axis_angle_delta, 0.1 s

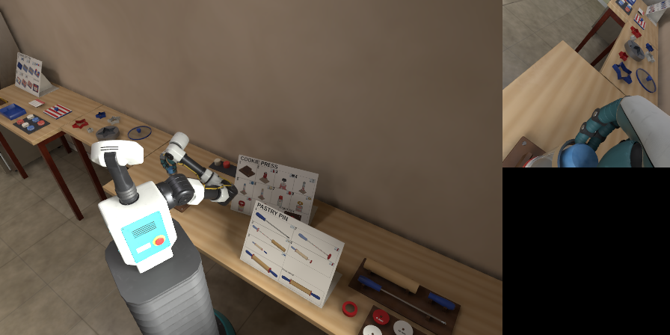R 412 -281 241, -1 -3 -100, 93 38 -2, 28, tips 15 24 124, 24 66 125, 6 68 125, -10 43 56, -22 42 51. Base. Camera -1002 87 1380, 66 -39 -64, -55 -83 -6

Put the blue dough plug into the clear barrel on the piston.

position: 0.0 0.0 0.0; rotation: -0.83 -0.03 -0.56 0.1; gripper: 1.4; thumb: 0.1 0.0 0.0; index: 0.0 0.1 0.0; middle: 0.0 -0.1 0.0; ring: 0.0 -0.1 0.0; little: 0.1 -0.1 0.1
base: 0.0 0.0 0.0
